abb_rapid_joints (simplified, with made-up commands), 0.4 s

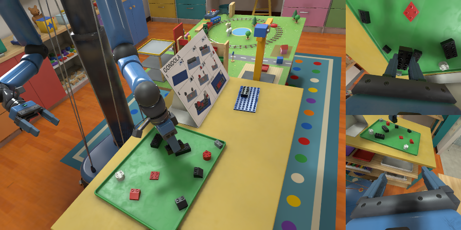R joints -1 -15 108 55 -72 81, 418 -38 159, 33 78 -53, 92 -15 35, 94. L joints 24 12 86 -12 -90 94, 485 449 104, 4 25 -97, -87 -47 -16, 31. Torso joints 754. Base. Camera 1035 551 709, -76 -12 -64, -6 99 -12
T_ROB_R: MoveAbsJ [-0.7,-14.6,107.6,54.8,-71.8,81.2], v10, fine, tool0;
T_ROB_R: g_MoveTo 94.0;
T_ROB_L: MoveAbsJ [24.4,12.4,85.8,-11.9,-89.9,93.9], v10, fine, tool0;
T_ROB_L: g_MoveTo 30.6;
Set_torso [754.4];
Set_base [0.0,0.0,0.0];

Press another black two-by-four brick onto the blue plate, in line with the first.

T_ROB_R: MoveAbsJ [-0.8,-14.6,107.6,54.8,-71.8,81.2], v10, fine, tool0;
T_ROB_L: MoveAbsJ [33.5,21.3,74.0,-15.2,-88.6,91.7], v300, fine, tool0;
T_ROB_L: g_MoveTo 0.2;
Set_base [-0.1,0.0,0.0];
